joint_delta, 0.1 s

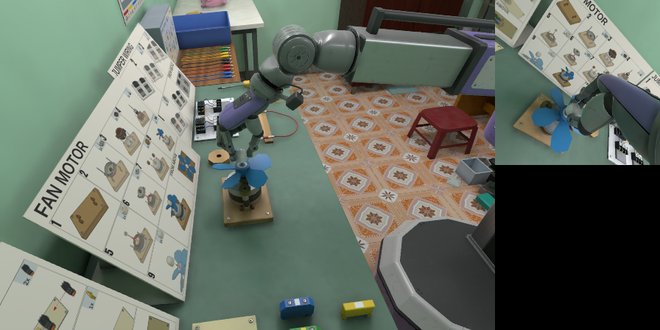R joints -1 100 183 0 -63 0, 814 30 148, 0 0 -100, 100 1 0, 18, tips 15 30 122, 23 63 123, 7 62 123, -8 29 64, -17 31 56. Torso joints 532. Base. Camera 816 528 538, -2 -76 -65, -99 9 -7

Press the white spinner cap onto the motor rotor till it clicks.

R500498501500502500485t503529487i498483495m498486493r500500498l501500501
